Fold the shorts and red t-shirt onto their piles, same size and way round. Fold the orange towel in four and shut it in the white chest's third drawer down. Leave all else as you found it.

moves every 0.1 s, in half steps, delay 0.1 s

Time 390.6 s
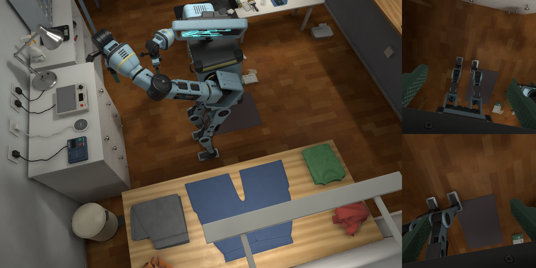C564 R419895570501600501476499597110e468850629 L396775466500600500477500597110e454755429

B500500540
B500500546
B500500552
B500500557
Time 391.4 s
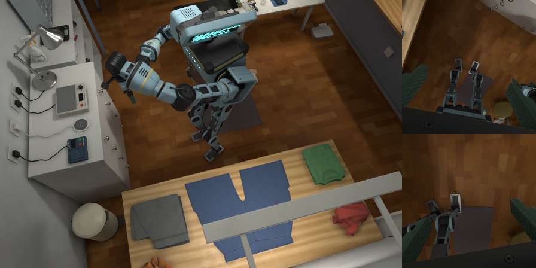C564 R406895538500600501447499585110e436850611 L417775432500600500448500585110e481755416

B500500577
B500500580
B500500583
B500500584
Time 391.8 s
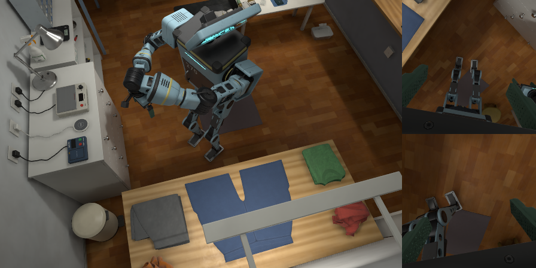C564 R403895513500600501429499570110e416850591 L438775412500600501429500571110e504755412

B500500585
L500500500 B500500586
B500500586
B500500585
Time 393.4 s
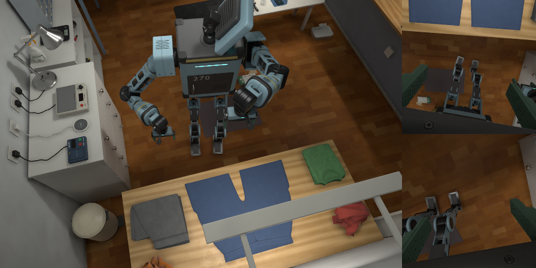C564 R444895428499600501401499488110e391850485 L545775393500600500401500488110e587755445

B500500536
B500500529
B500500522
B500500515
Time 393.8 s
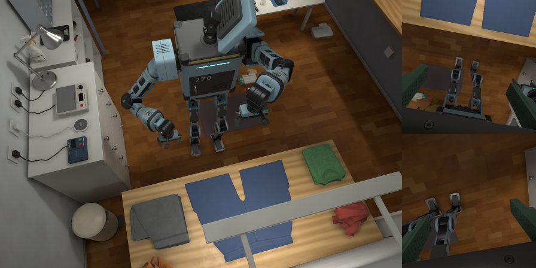C564 R453895422499600501402499478110e395850472 L556775397500600500402500478110e594755454

B500500509
hold
hold
hold
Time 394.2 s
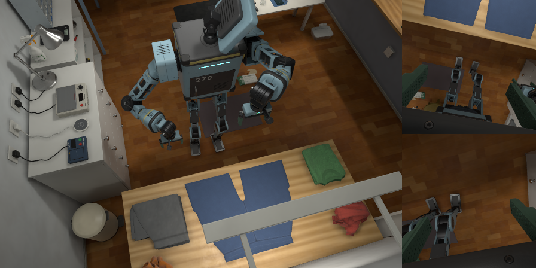C564 R455895421499600501403499476110e396850468 L559775398500600500403500476110e596755457

E489500
E467500
E436500
E404500
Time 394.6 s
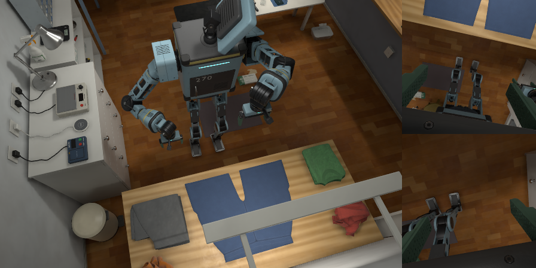C564 R455895421499600500403499476110e396850469 L559775398500600500403500476110e596755457

E377500
E356500
E345500
E344500
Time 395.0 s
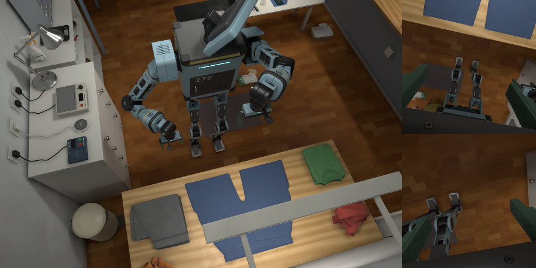C564 R455895421499600501403499476110e396850469 L559775398500600500403500476110e596755457

E354500
E373500
E400500
E433500
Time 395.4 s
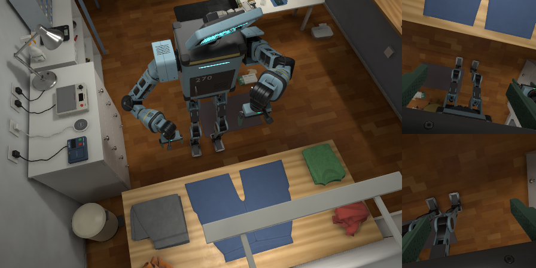C564 R455895421499600501403499476110e396850469 L559775398500600500403500476110e596755457

hold
hold
hold
hold
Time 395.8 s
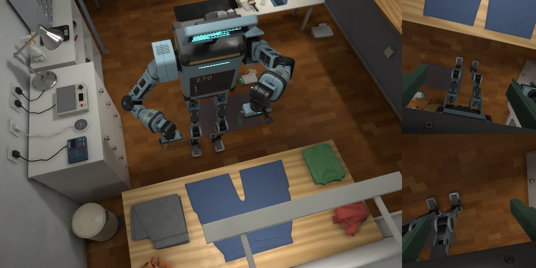C564 R455895421499600500403499476110e396850469 L559775398500600500403500476110e596755457

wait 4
L496502499500500502500
L492504498499498506500
L486508497500496508500
L481510495499494512500
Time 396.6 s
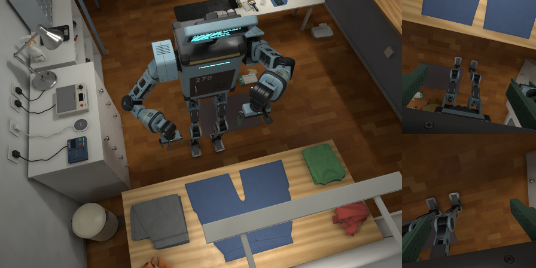C564 R455895421499600500403499476110e396850469 L558775398498600500403498476110e596755457

L473512493498494516500
L468514494499492520500e511512499
L462516495500490523500e513512499
L458512496501488527500e515516498
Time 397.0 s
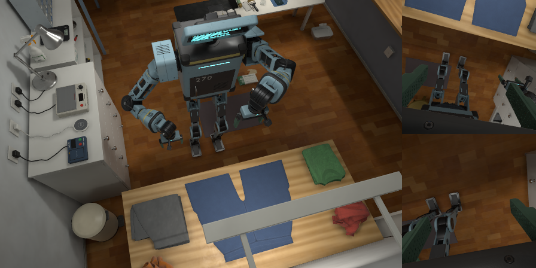C564 R455895421499600501403499476110e396850469 L553778397487599499405487471110e597758456

L452514494504484532500e516524494
L445508497505482536500e517524496
L442506500509480539500e519526497
L440500501512478542500e521530497
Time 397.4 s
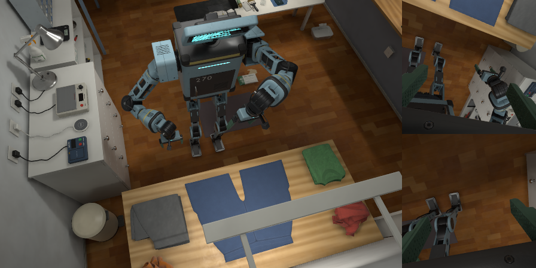C564 R455895421499600500403499476110e396850468 L542781396465593499415467460110e601762455

L439492503515476545500e521532497
L439484505521474549500e523534498
L441476506528472552500e523536498
L445470507534470554500e525542498
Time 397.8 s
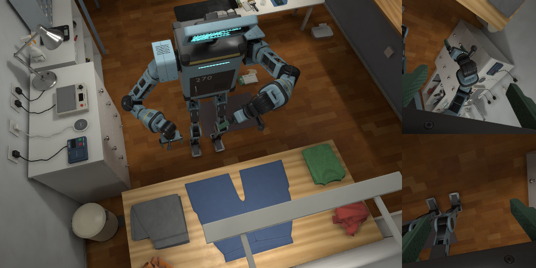C564 R455895421499600500403499476110e396850469 L529779397436577500438448441110e605768454

L451458508539470557500e526542502
L459450506545470559500e526542502
L468444502553470559500e526546502
L482440498561472561500e526548504
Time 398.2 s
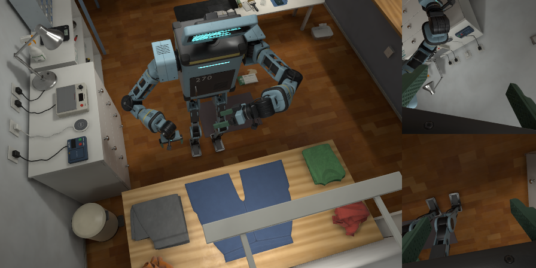C564 R455894421499600500403499476110e396850469 L519770398410544500476452416110e610777455

L496434493566474564500e527548509
L510434486572476566500e526548511
L524442479577480565500
L536446472582484566500
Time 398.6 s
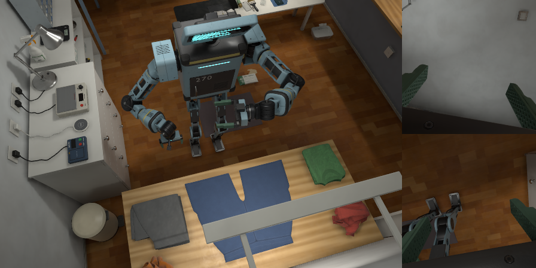C564 R455895421499600500403499476110e396850469 L517757397400502493507495400110e616787456

L550456465585486565500
L560470459589490566500
L569482455588492568500
L576502451592494569500
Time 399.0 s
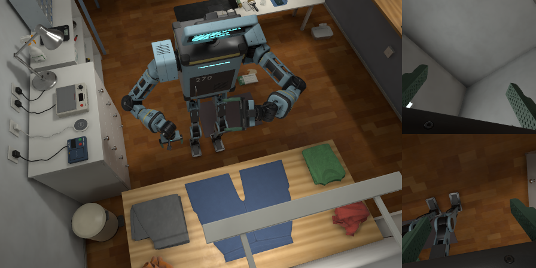C564 R455895421499600501403499476110e396850469 L527747390410466471504559419110e622797460

L580520452592496571500
L582540455590496570500
L581560456590496570500
L575574463588496568500e521540530
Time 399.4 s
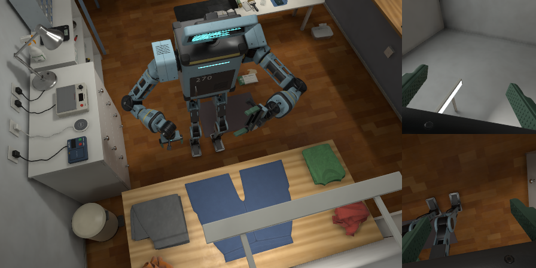C564 R455895421499600501403499476110e396850469 L544751379433456440465590473110e627808465

L571594471587494565500e523534533
L567606480583490562500e520534534
L562622491584488560500e520536536
L557630504579484553500
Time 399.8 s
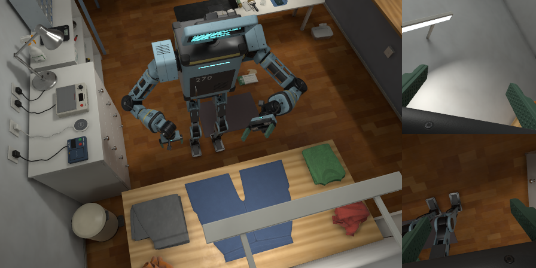C564 R455895421499600500403499476110e396850469 L560770373454476414425562523110e631816472

L553638518577482546500
L550640529575480539500
L545640542571478530500
L542638554568476523500
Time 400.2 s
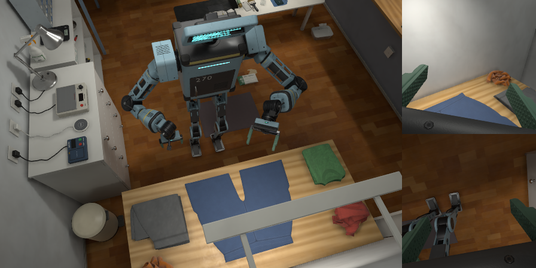C564 R455895421499600500403499476110e396850468 L571799377468515407407514535110e635823481

L540632564565478519500
L537624573563478514500e512516534
L535614581562478509500e509518531
L534604587559480504500e509514529
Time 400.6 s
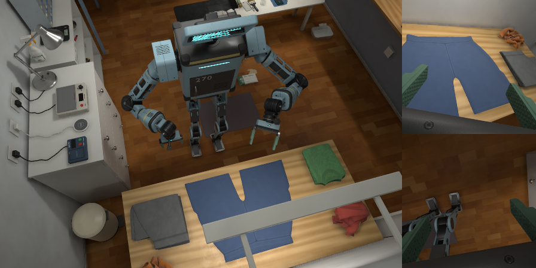C564 R455895421499600500403499476110e396850469 L580828390477555419403486518110e639827489

L533594591555482502500e511510530
L531582590550484498500e509508529
L529568590546486497500e508506527
L527558589544488497500e508504525
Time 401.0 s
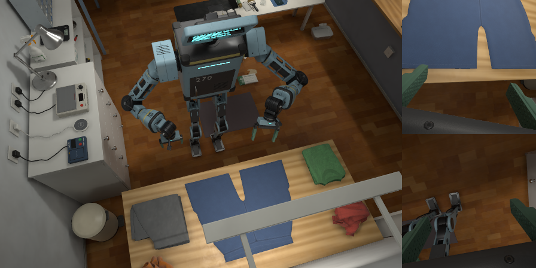C564 R455895421499600500403499476110e396850469 L587849410485582445402480497110e641829496

L526550587543488494500e507506520
L523540580537490493500e506504518
L521532573533492494500e506502518
L520524567530494495500e504502517
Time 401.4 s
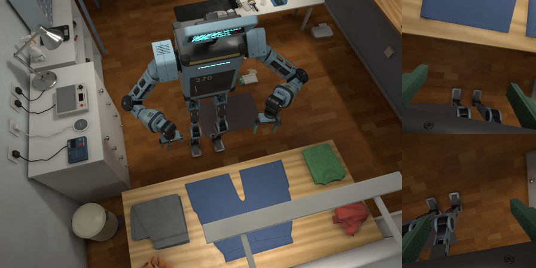C564 R455895421499600501403499476110e396850469 L592859428492596472402487483110e643830501

L518518560526494494500
L514514551522494493500
L512512544520496495500
L510508533516498496500
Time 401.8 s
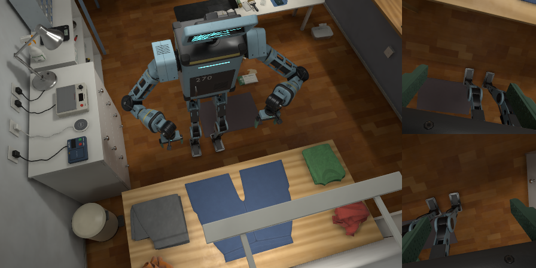C564 R455895421499600500403499476110e396850469 L596864442498600491403495476110e644830505

L508506525511498497500e500506506
L506504518507498498500
L502502509504500499500
hold
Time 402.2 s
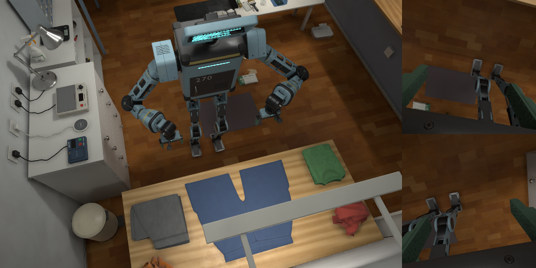C564 R455895421499600501403499476110e396850469 L598865448500600499403500474110e644831506

hold
hold
E500514
E500542
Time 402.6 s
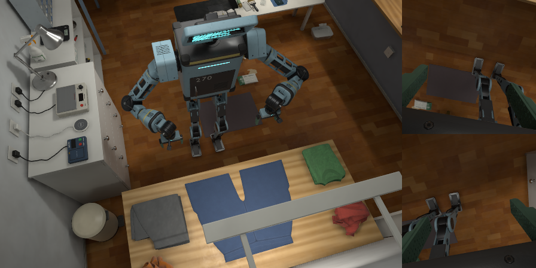C564 R455895421499600500403499476110e396850468 L598865448500600500403500475110e644831506

E500574
E500595
E500595
E500573
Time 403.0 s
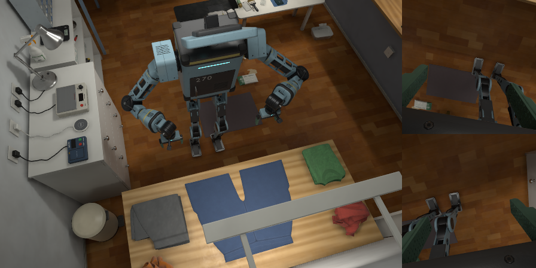C564 R455895421499600501403499476110e396850468 L598865448500600500403500475110e644831506

hold
hold
hold
hold
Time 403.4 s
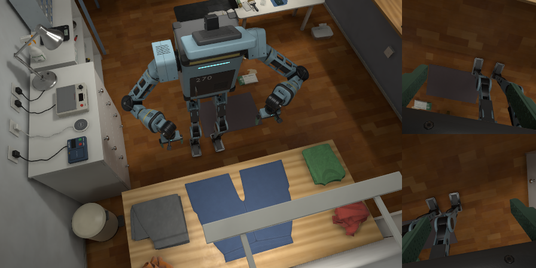C564 R455895421499600500403499476110e396850468 L598865448500600500403500475110e644831506

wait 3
E493491
E474467
E450437
E432414
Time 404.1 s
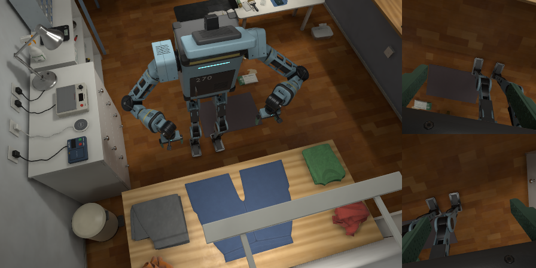C564 R455895421499600501403499476110e396850468 L598865448500600500403500475110e644831506

E430412
E446433
hold
hold
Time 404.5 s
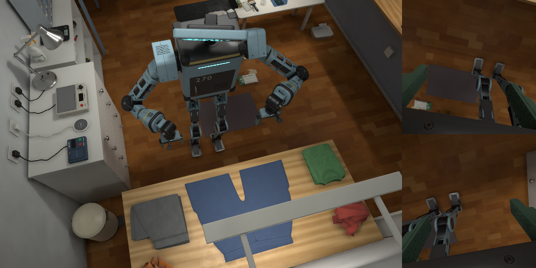C564 R455895421499600500403499476110e396850468 L598865448500600500403500475110e644831506

hold
hold
hold
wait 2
B503500503
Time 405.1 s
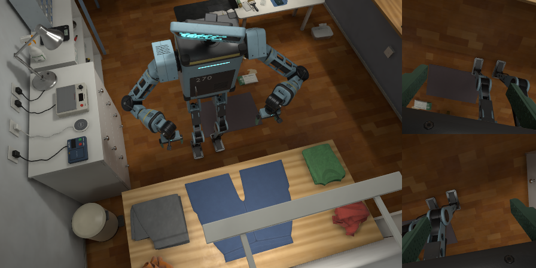C564 R455895421499600501403499476110e396850468 L598865448500600500403500475110e644831506

B511502511
L500500498 B522504522
B534506532
B543508541
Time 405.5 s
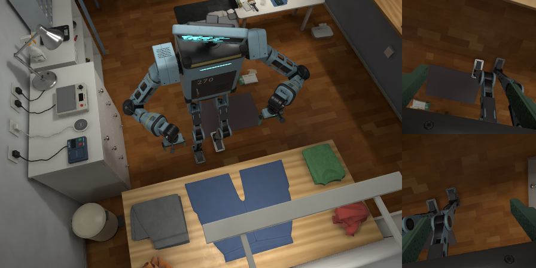C564 R461894413499600500404499471110e399850461 L603865447501600500404500471110e646831506

B552510549
B558511556
B562513560
B564514562
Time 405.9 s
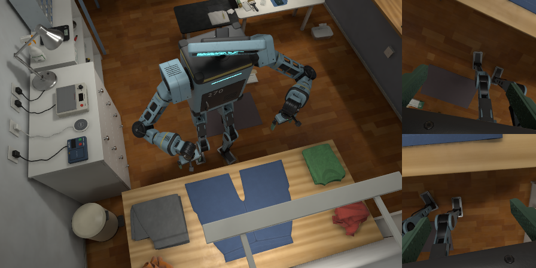C564 R487895385499600500410499457110e417850426 L623865440500600500410500456110e655831506

B566514564
B564513562
B561512559
B556511554
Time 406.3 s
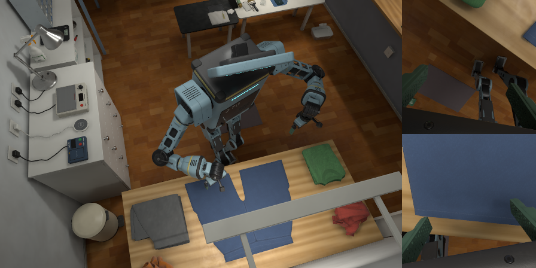C564 R525895358499600500419499441110e449850385 L648865437500600500420500440110e668831508

B549510548
B540508539
B531506530
B521504520
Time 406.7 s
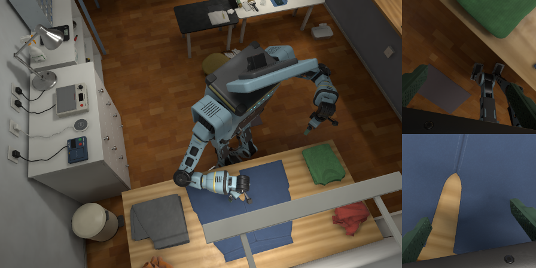C564 R556895343499600500428499431110e478850357 L667865438500600500429500430110e677831511

B509501509
hold
hold
hold
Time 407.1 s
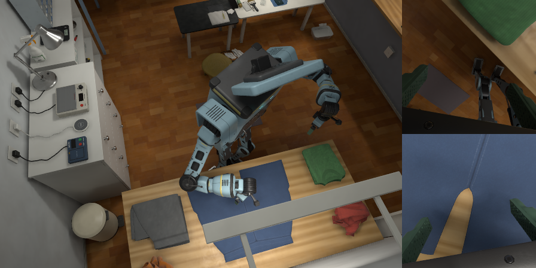C564 R561895341499600500430499429110e486850351 L669865438500600500430500428110e679831512

hold
hold
hold
hold
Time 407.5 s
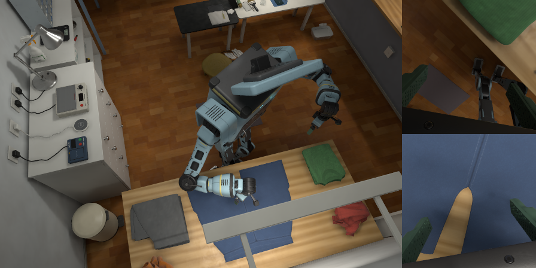C564 R561895341499600500430499429110e486850351 L670865438500600500430500428110e679831512

hold
hold
R515502487496504498497 L492508489500504500497e504498491
R528504473495506497500 L479516479500508500492e507494481
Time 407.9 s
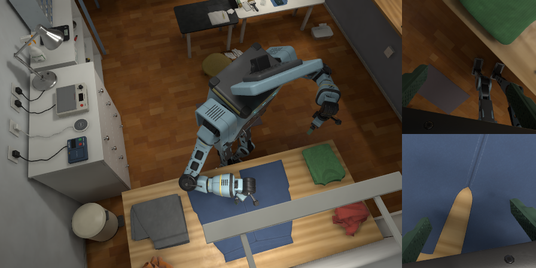C564 R561895340499600500429499429108e486850351 L669865438500600500430500428109e679831512

R539504463494508495495 L471522473500510500500e508496473
R546504458490510493489 L468524469500510500494e506498469
R550508455490512493500 L465530466500512500500e500512462
R554504450488514492494 L462528462498514499494e495522458
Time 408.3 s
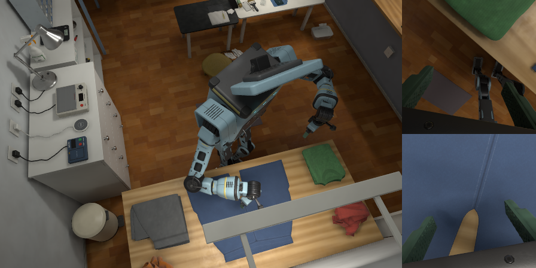C564 R570896332503600494425498434096e493853350 L663870432500600501425501434096e680830506

R556506447487514494500 L459534461500514500500
R560506444486514493493 L458534458500514500493
R564504439486514491500 L455534455500516500500
R564506439486516491494 L452538455499516502494
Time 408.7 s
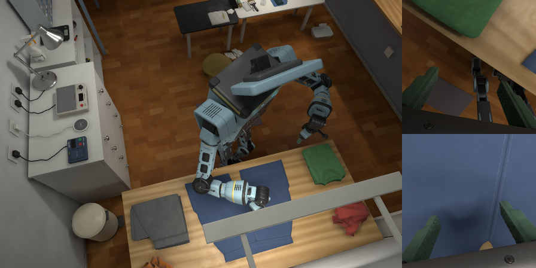C564 R582897321506598484418496443083e504855349 L654877423501600500418501442083e678836496

R567506438486516491500 L452538456499516502500
R567506438485516491493 L452538456500516500493
R565506438485516491500 L451538453500516500500
R564508439486516491494 L451536453498516499494
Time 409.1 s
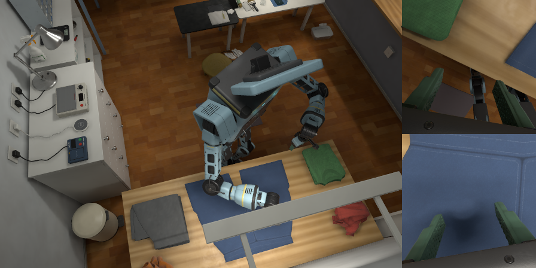C564 R596899307510596473412496453070e517856347 L644886414500600501412500453070e674842485

R563506441486514491500 L454536456498516499500
R562504443486514491494 L456534457500516500494
R559506446486514491500 L457534460499514502500
R555506449486514491495 L459532461499514502495
